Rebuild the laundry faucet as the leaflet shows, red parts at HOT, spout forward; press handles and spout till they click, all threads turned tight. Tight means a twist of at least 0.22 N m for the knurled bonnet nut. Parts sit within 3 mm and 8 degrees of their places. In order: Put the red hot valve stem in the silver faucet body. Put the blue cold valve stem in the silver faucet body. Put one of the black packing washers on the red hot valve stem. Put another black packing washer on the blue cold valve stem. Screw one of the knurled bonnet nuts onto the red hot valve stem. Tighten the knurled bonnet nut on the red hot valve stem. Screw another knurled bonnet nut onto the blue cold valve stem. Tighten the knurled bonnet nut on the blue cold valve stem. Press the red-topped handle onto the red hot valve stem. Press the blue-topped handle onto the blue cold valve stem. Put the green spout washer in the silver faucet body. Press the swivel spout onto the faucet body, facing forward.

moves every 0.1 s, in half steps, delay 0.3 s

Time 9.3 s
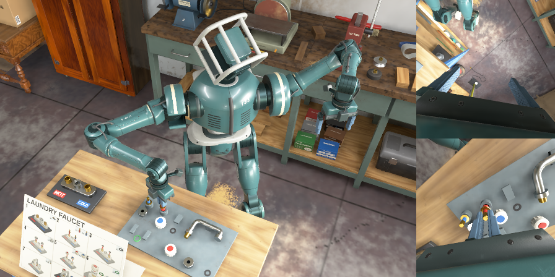C546 R452825476500600500571500430011e390774519 L614765518499600500598501519110e635727588

R407488531
R398496534
R398498534
R397496533
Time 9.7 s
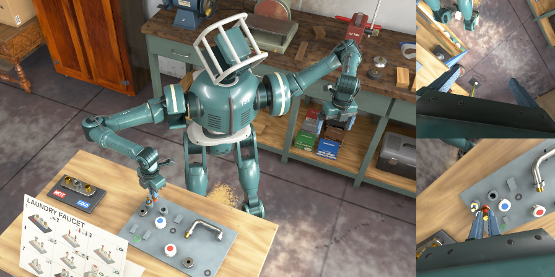C546 R443814479500600500571500430011e386771528 L614765518499600500598501519110e635727588

R397498533
R396498535e500490585
R396498535e505494575
R397496533e507498564
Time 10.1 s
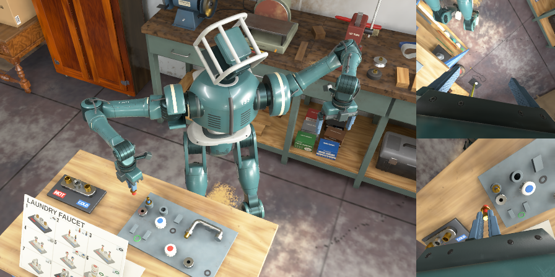C546 R421814486500600500571500430011e381767550 L614765518499600500598501519110e635727588

R397496533
R398496534500498500500
R396498535
R397496533
